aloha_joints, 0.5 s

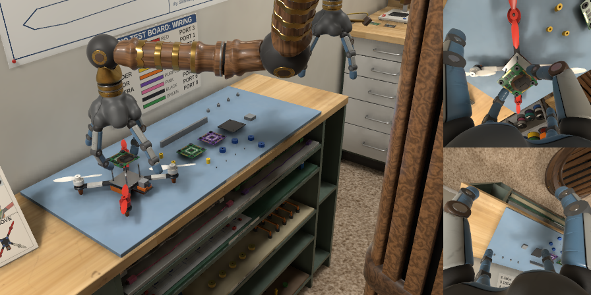R joints 71 46 -89 105 47 -101 -60, 602 -354 1061, 0 0 -100, 0 100 0, 195, tips 0 -110 179, 109 0 179, 0 109 179, -109 0 179. L joints -44 40 91 96 -39 -94 58, 601 375 974, 0 -1 -100, 33 -94 1, 62, tips 0 40 179, 130 0 170, 0 -41 179, -129 0 170. Torso joints 631. Base. Camera -449 736 1598, 73 -47 -49, -55 -83 -3
[-0.763, 0.694, 1.593, 1.673, -0.688, -1.638, 1.019, 0.32, 0.000, 0.040, 0.179, 0.130, 0.000, 0.170, 0.000, -0.041, 0.179, -0.129, 0.000, 0.170, 1.232, 0.797, -1.558, 1.831, 0.815, -1.759, -1.053, 1.00, 0.000, -0.110, 0.179, 0.109, 0.000, 0.179, 0.000, 0.109, 0.179, -0.109, 0.000, 0.179, 0.631, 0.000, 0.000, 0.000]

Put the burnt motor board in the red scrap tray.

[-0.623, 0.563, 1.501, 1.710, -0.559, -1.725, 0.536, 0.24, 0.000, 0.036, 0.178, 0.130, 0.000, 0.170, 0.000, -0.035, 0.177, -0.130, 0.000, 0.169, 1.233, 0.796, -1.559, 1.828, 0.813, -1.757, -1.054, 1.00, 0.000, -0.110, 0.179, 0.109, 0.000, 0.179, 0.000, 0.109, 0.179, -0.109, 0.000, 0.179, 0.632, 0.000, 0.000, 0.000]
